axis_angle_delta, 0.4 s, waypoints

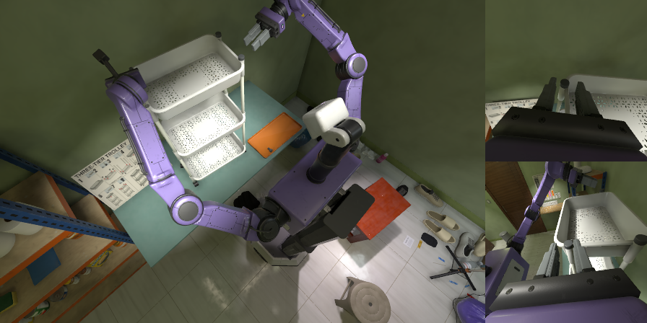R 502 -123 757, 2 95 -32, 100 -2 0, 30. L 676 273 763, 88 -25 -41, -27 -96 0, 38. Base. Camera 10 379 1259, 33 -29 -90, -70 -72 -2

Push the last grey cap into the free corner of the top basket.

right position: -2.3 -1.9 -13.9; rotation: -0.54 -0.47 0.70 22.7
left position: 0.0 0.0 0.0; rotation: -0.83 -0.55 0.04 0.1
base: 0.0 0.0 0.0
